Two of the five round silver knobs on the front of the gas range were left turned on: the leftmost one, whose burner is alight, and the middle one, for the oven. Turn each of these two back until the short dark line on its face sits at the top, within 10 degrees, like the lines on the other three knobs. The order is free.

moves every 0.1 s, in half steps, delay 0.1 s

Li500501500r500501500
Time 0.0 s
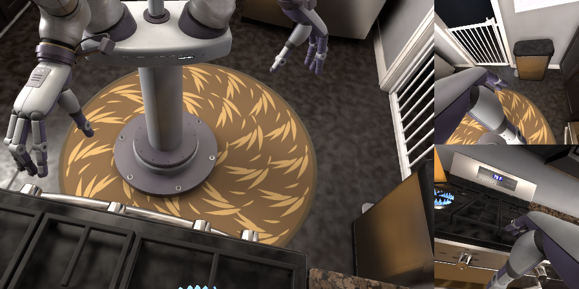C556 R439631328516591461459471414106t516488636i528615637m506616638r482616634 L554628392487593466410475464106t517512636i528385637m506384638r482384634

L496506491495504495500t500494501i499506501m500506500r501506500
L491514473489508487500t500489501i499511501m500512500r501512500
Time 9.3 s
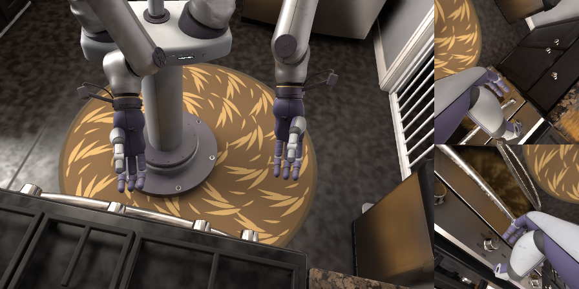C556 R461658328511492401508599493056t517515637i526587638m506588637r485589634 L551649337484512402473404493072t516493637i527405638m505404638r484404634

R508508492499514471500
R503504497
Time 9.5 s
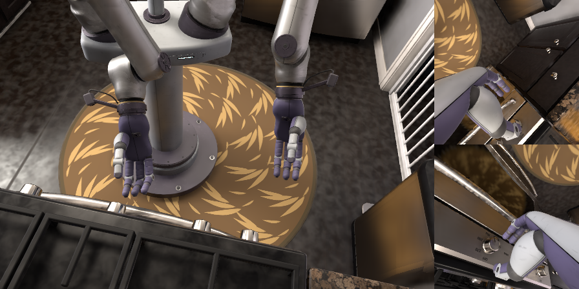C556 R462659327502491400522597492056t517515637i526587638m506588638r485589634 L551649337484512402473404493072t516493637i527405638m506404638r484404634

hold
R498500499500500500500
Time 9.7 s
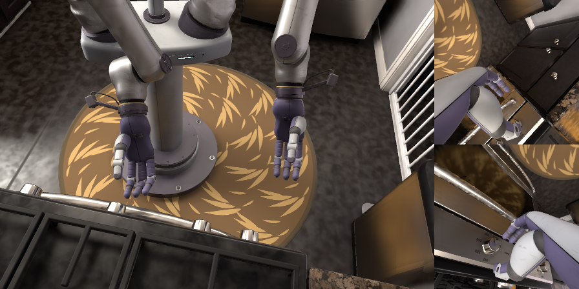C556 R462660326500490400525596491056t517515637i526587638m505588638r485589634 L551649337484512402473404493072t516493637i527405638m506404638r484404634

hold
R499502498t500502500i500497500m500497500r500497500
R497512489501500498500t500504500i500498500m500499500
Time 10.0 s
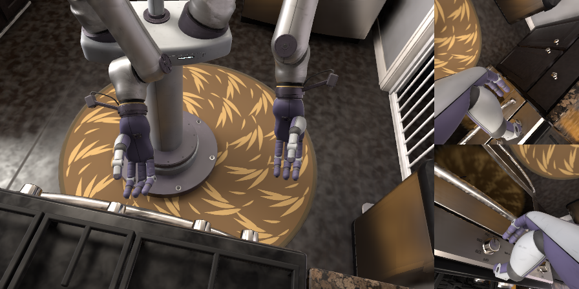C556 R462660326500490400525596491056t517515637i526587638m506588638r485589634 L551649337484512402473404493072t516493637i527405638m506404638r484404634

R493520478500502494500t500511499i500494500m500497500r501494500
R490522468498502491500t500505500m500496500
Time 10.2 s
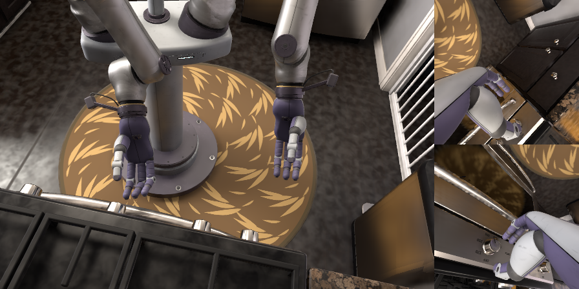C556 R462661325500491400526596491052t517518637i526586638m506586637r485586634 L551649337484512402473404493072t516493637i527405638m505404638r484404634

R491518463498502491500t500503500i500495500r500495500
R493512465500502492500t500502501i500495500m500496500r500494500
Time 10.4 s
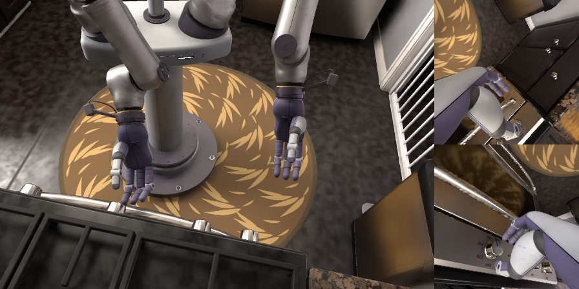C556 R461663321499490401530595490044t517523636i525582638m506584637r485583634 L551649337484512402473404493072t516493637i527405638m505404638r484404634

R493504469500500494500i500495500m500496500r501494500
R496502476t500503500i500495500m500496500r501494500
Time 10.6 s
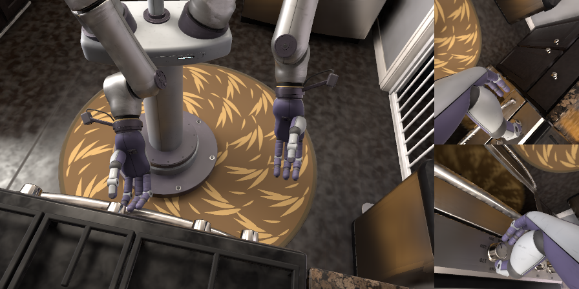C556 R460664318497490401532594489042t517523637i525580638m505582637r486581634 L551649337484512402473404493072t516493637i527405638m506404638r484404634

R496500483t500504500i500495500m500496500r501494500
Rt500505500i500499500m500496500r501494500
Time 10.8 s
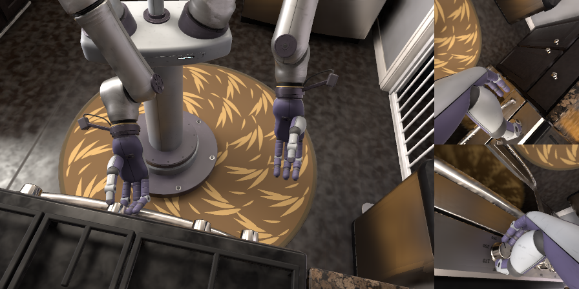C556 R459665315498490401533594489037t517525637i525577638m505579637r486576634 L551649337484512402473404493072t516493637i527405638m506404638r484404634

Rt500499500i500501500m500496500r501494500
Rt500499500m500496501r501494500
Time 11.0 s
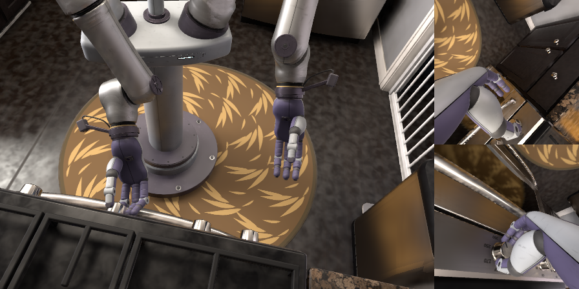C556 R459665315498490401533594490035t517526637i525578638m505577638r486572634 L551649337484512402473404493072t516493637i527405638m506404638r484404634

Rt500508499i499494499m500499500r500500499
Rt501520495i499487497m500496498r500502500
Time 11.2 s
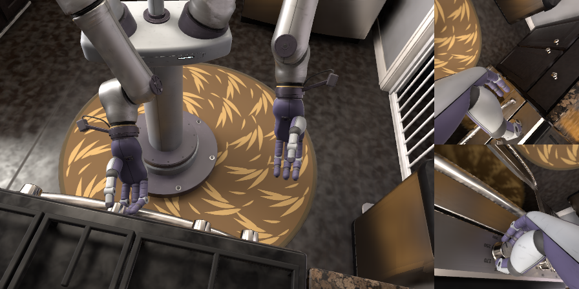C556 R459665314498490401533594490036t517525637i525578638m506576638r487569634 L551649337484512402473404493072t516493637i527405638m505404638r484404634

R501500498t502523493i499485496m500495497
Rt502521494m500494498
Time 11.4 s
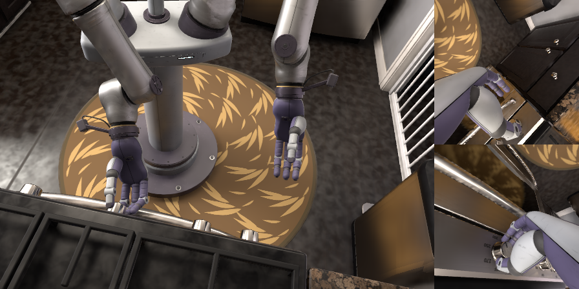C556 R459664314498490401533594489032t516528637i525577638m506576638r486571634 L551649337484512402473404493072t516493637i527405638m505404638r484404634

Rt502523494i499484496m500493498
Rt503526493i499483496m500492498r500499500
Rt503529491i498481495m500491497
R501500498499500502500t503530490i498480495
R501500498500500508500
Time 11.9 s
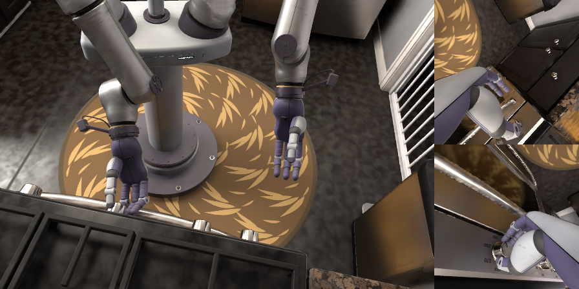C556 R459665314498490401533594489031t516528637i525577638m505575638r486570634 L551649337484512402473404493072t516493637i527405638m506404638r484404634

R501500498503500519500
R501498498505500536500
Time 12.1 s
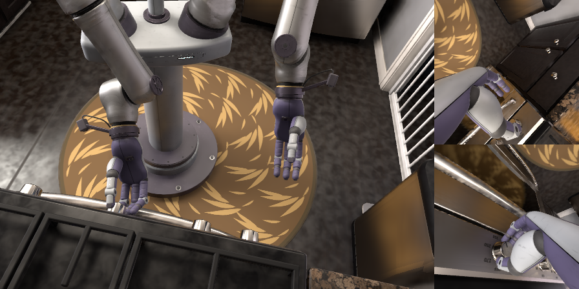C556 R459664314498490401531595490031t517529637i525577638m506575638r487570634 L551649337484512402473404493072t516493637i527405638m505404638r484404634

R499498498507502551500
R501498498512502567500
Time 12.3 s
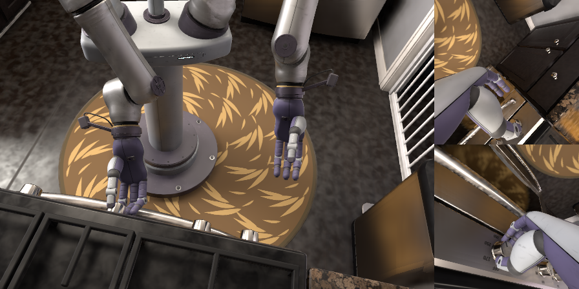C556 R459664314500492400514599492031t519529637i525577639m505575638r487570634 L551649337484512402473404493072t516493637i527405638m506404638r484404634

R501498498513500578500
R501498498513500584500
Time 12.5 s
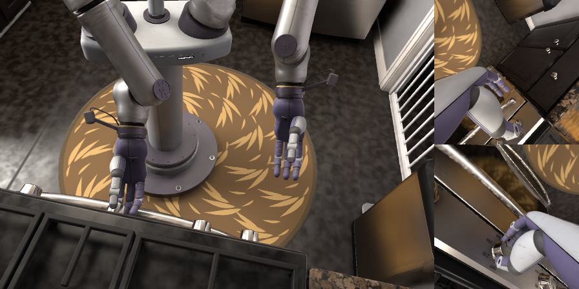C556 R459664314501497400488599497031t519529637i525578639m505575638r487570634 L551649337484512402473404493072t516493637i527405638m506404638r484404634

R501498498515500585500t499529490m500492497
R501498498515502586500
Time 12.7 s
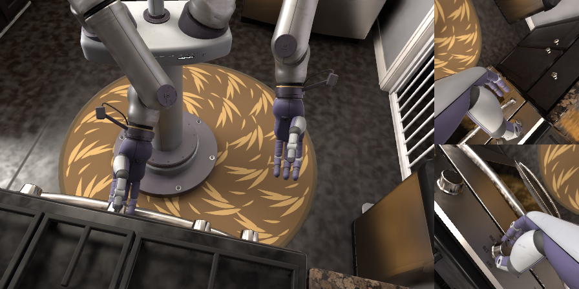C556 R460664314501502400459591502031t519529637i525578639m506575638r487570634 L551649337484512402473404493072t516493637i527405638m505404638r484404634

R501498498515502586500
R501500498514500588500
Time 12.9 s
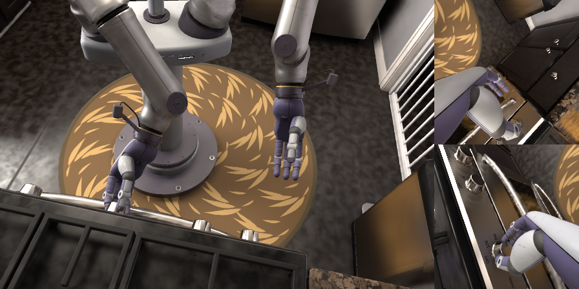C556 R460664314499508400433574507031t519529637i525578639m505575638r487570634 L551649337484512402473404493072t516493637i527405638m506404638r484404634

R501500498514500588500t498528490i498479493
R502500499513500586500
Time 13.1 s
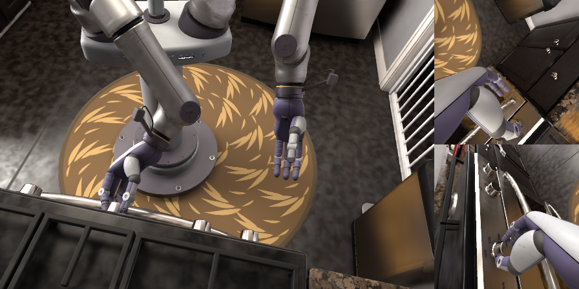C556 R460664314496513401413549510031t519529637i525577639m505575638r487570634 L551649337484512402473404493072t516493637i527405638m506404638r484404634

R502500499513500586500
R501500498513500586500
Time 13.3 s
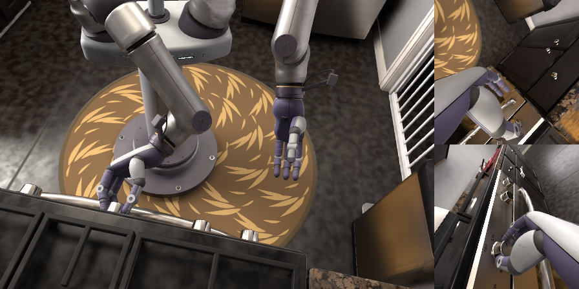C556 R460664314491517402402519512031t519529637i525578638m506575638r487570634 L551649337484512402473404493072t516493637i527405638m505404638r484404634

R501500498513500586500
R502500499513500586500
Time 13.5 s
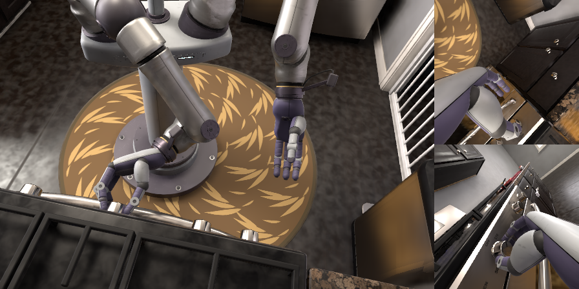C556 R460664314487518402401495512031t519529637i525577638m505575638r487570634 L551649337484512402473404493072t516493637i527405638m505404638r484404634

R502502499513500584500t497529490
R500502500511500575500
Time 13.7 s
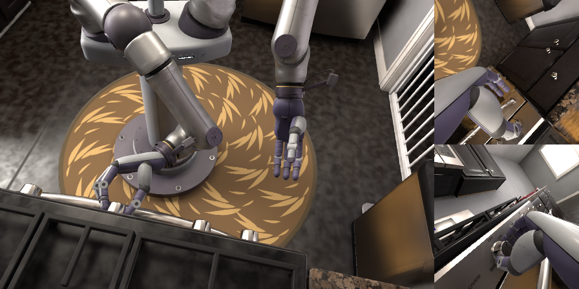C556 R460665314480518404411456510031t518529637i525577638m505575638r487570634 L551649337484512402473404493072t516493637i527405638m505404638r484404634

R500502500509500562500
R500502500506500547500
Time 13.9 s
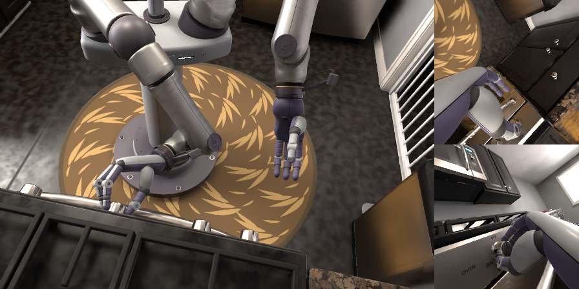C556 R460665314477517404421439508031t518529637i525577638m506575638r487570634 L551649337484512402473404493072t516493637i527405638m506404638r484404634

R500502500504500532500t498522493i499485496m500494498
R499502502504500517500t498508498i500495499m500498499
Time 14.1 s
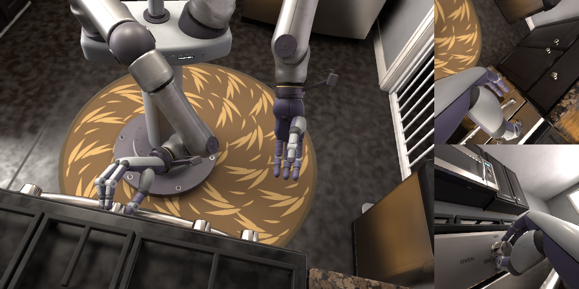C556 R460665314473515405434425507031t519529637i525577638m505575638r487570634 L551649337484512402473404493072t516493637i527405638m505404638r484404634

Rt498499500i500501500m500501500r500501500
R499500502t497498500i500501500m500502500r500502500
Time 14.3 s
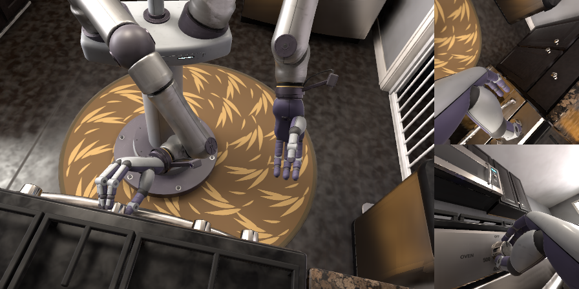C556 R460665314472515405439421506032t520528637i525578638m506576638r487570634 L551649337484512402473404493072t516493637i527405638m505404638r484404634

Rt497498500i500502500m500502500r500503500
Rt499498500i500502500m500503500r500503500
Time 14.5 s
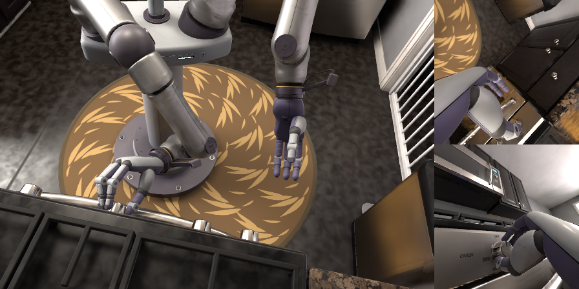C556 R460665315472515405439421505035t519526637i525579638m505577638r486571634 L551649337484512402473404493072t516493637i527405638m506404638r484404634

Rt499494500i501505500m500506500r499507500
Rt499489500i501508500m500509500r499511500
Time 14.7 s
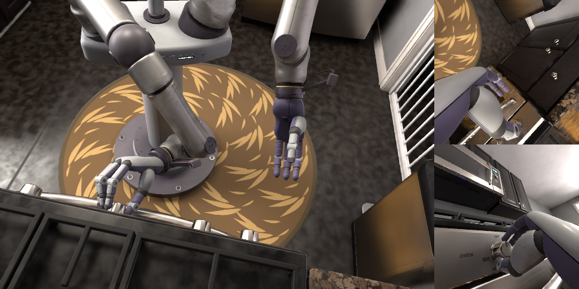C556 R460665315472515405440420505038t518525637i525580638m505578638r486573634 L551649337484512402473404493072t516493637i527405638m505404638r484404634

Rt499491500i501506500m500507500r499511500
Rt499495500i500502500r499509500
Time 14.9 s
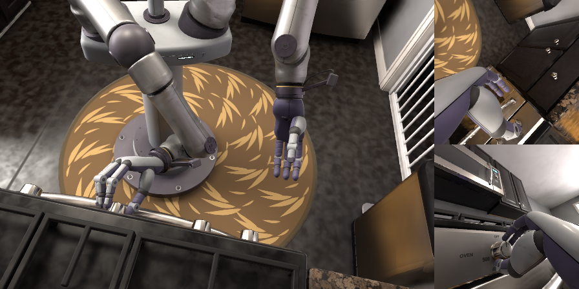C556 R460665315472515405440420505049t517519637i526585638m506584638r486580634 L551649337484512402473404493072t516493637i527405638m506404638r484404634

hold
Rr500502500
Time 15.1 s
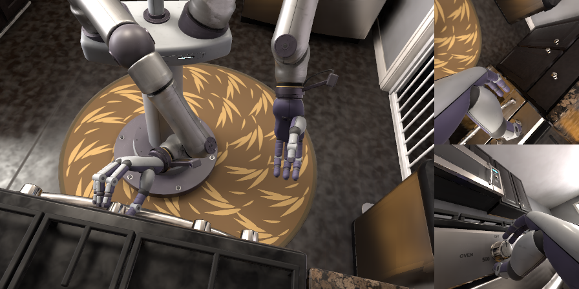C556 R460665315472515405440420505054t517516637i526586638m506586638r485586634 L551649337484512402473404493072t516493637i527405638m506404638r484404634

hold
R501500504t500499500i500502500m500502500r500502500
R502500515502500499500
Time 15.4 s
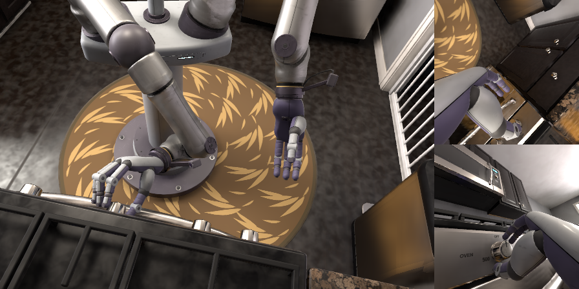C556 R460665315472515405440420505054t517516637i526586638m506586638r485587634 L551649337484512402473404493072t516493637i527405638m506404638r484404634

R505498530507500498500t500497500i500503500m500503500r500503500
R502492554513498497500t500492500i501508500m500507500r499508500
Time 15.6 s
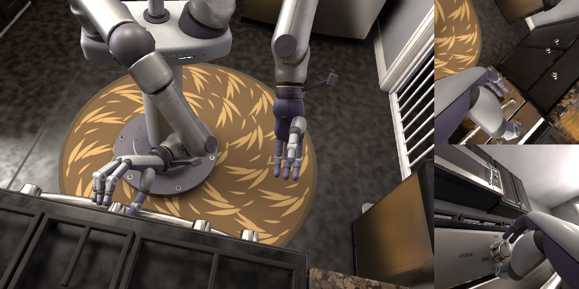C556 R460665317473516405439421504056t517516637i526587638m505588638r485588634 L551649337484512402473404493072t516493637i527405638m505404638r484404634

R499484576519498497500t500487500i501513500m500512500r499512500
R488474586521500497500t500483500i502516500m500516500r499516500
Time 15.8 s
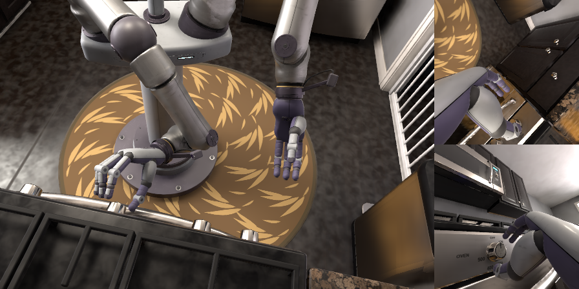C556 R460664324474522406438421499064t516511637i526592638m505592638r485592634 L551649337484512402473404493072t516493637i527405638m506404638r484404634

R476466585518500501500t500484500i501515500m500516500r499514500
R466460582516502502500r499510500
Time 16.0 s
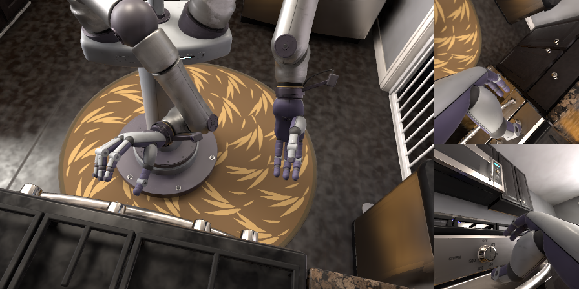C556 R459661333475529408438422493085t516501637i527602638m505602638r484602634 L551649337484512402473404493072t516493637i527405638m506404638r484404634

R465458578516502502500
R469460572514502502500
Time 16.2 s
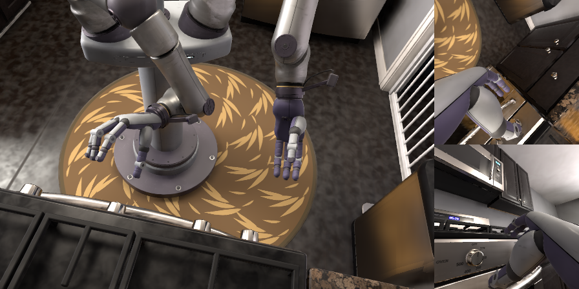C556 R455657342474534410438422488099t516493637i528609638m505609638r483608634 L551649337484512402473404493072t516493637i527405638m506404638r484404634

R474468561512502501500
R483480543508502500500
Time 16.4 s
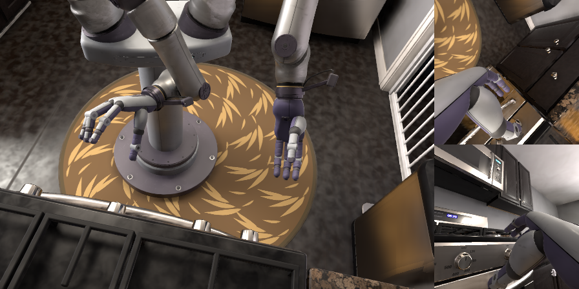C556 R452653350474539411439423484100t516493637i528609638m505610638r483609634 L551649337484512402473404493072t516493637i527405638m506404638r484404634

R489488526506502500500
R497496512
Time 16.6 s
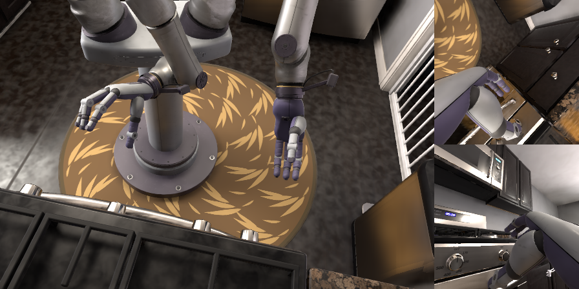C556 R451651354474541413439423482100t516493637i528609638m506610638r483609634 L551649337484512402473404493072t516493637i527405638m505404638r484404634

R499498504
hold
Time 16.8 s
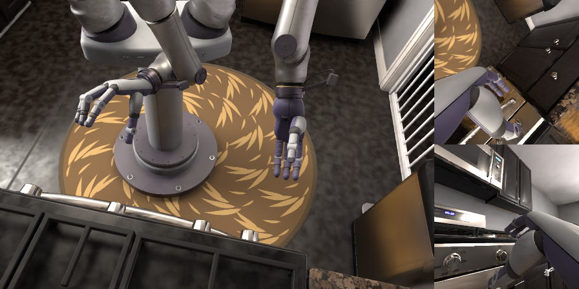C556 R450651355474542413438423482100t516493637i528609638m506610638r483609634 L551649337484512402473404493072t516493637i527405638m505404638r484404634

hold
hold
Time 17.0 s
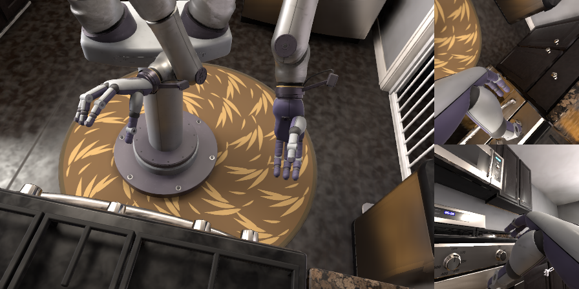C556 R450651355474542413438423482100t516493637i528609638m505610638r483609634 L551649337484512402473404493072t516493637i527405638m505404638r484404634

hold
hold
